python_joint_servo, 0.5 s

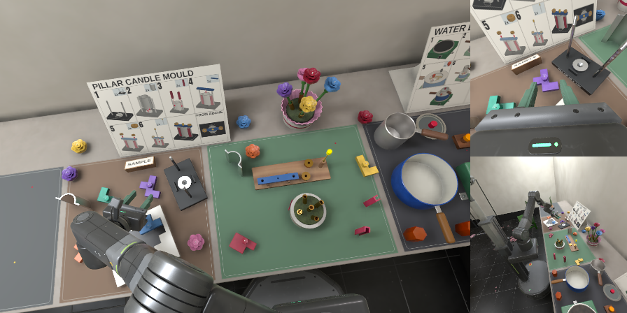R joints -56 62 57 124 -62 106, 531 478 888, 70 -27 -66, -36 -93 0, 46. Torso joints 478. Base. Camera 276 182 1775, 36 -1 -93, -14 -99 -4
arm.servo_j([-0.985, 1.086, 0.998, 2.158, -1.086, 1.857])
arm.gripper.move(0.046)
torso.move(0.478)
base.move(0.000, 0.000, 0.000)

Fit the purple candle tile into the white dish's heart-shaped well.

arm.servo_j([-0.969, 1.118, 0.994, 2.030, -1.018, 1.878])
